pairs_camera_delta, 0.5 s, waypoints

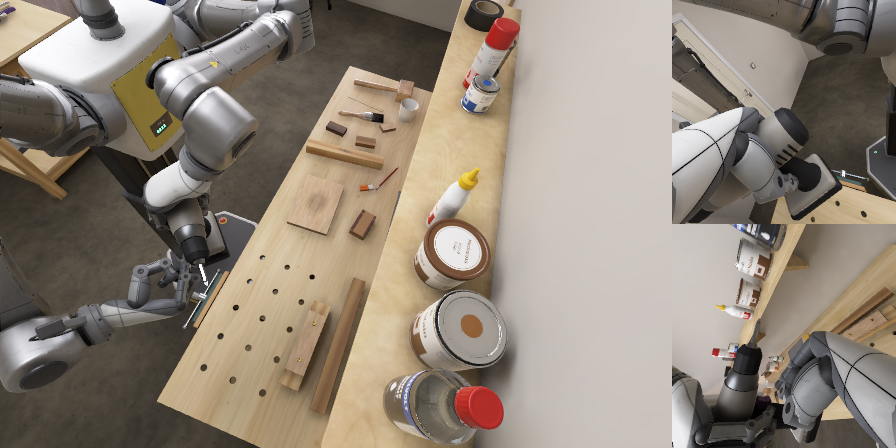R -270 56 555, 29 -86 41, 78 46 42, 0, tips 23 48 87, 19 52 135, 6 47 80, -11 43 71. L -283 -19 587, -11 48 87, 92 -28 27, 25, tips 14 -23 133, 26 -63 135, 6 -66 135, -12 -58 130. Camera 1054, 10 -48 -87

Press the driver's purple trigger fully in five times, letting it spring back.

R: position x=+14 y=-26 z=+5 rotation rx=+3.9 ry=-0.6 rz=-2.7 thumb thumb_x=+0 thumb_y=+1 thumb_z=+1 index index_x=+0 index_y=+0 index_z=+0 middle middle_x=+0 middle_y=+0 middle_z=+0 ring ring_x=+0 ring_y=+0 ring_z=+0 | L: position x=+0 y=-2 z=-3 rotation rx=-0.4 ry=+0.2 rz=-0.2 grip=-15 thumb thumb_x=-8 thumb_y=-40 thumb_z=-15 index index_x=-4 index_y=+19 index_z=-9 middle middle_x=+0 middle_y=+14 middle_z=-7 ring ring_x=+0 ring_y=+3 ring_z=-1
